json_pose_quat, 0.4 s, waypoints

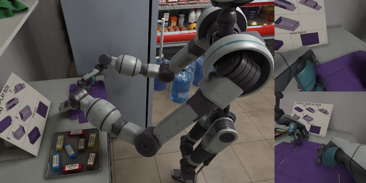R 776 -151 17, -6 45 -89, 92 36 12, 0, tips 51 100 103, 30 68 154, 8 43 95. L 825 21 15, -1 -51 -86, -95 -27 17, 32, tips 24 -22 137, 24 -94 138, 8 -54 93. Base. Camera 276 881 948, 12 -75 -65, -99 -15 -1
{"right": {"position": [0.776, -0.151, 0.017], "rotation": [0.154, -0.535, -0.812, -0.176], "gripper": 0.000, "thumb": [0.051, 0.100, 0.103], "index": [0.030, 0.068, 0.154], "middle": [0.008, 0.043, 0.095]}, "left": {"position": [0.825, 0.021, 0.015], "rotation": [0.217, 0.782, -0.565, 0.148], "gripper": 0.032, "thumb": [0.024, -0.022, 0.137], "index": [0.024, -0.094, 0.138], "middle": [0.008, -0.054, 0.093]}, "base": [0.000, 0.000, 0.000]}

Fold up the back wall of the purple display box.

{"right": {"position": [0.776, -0.149, 0.001], "rotation": [0.157, -0.538, -0.811, -0.167], "thumb": [0.048, 0.101, 0.102], "index": [0.029, 0.079, 0.157]}, "left": {"position": [0.822, 0.013, 0.022], "rotation": [0.212, 0.816, -0.515, 0.159], "gripper": 0.028, "index": [0.024, -0.086, 0.136], "middle": [0.008, -0.054, 0.092]}}
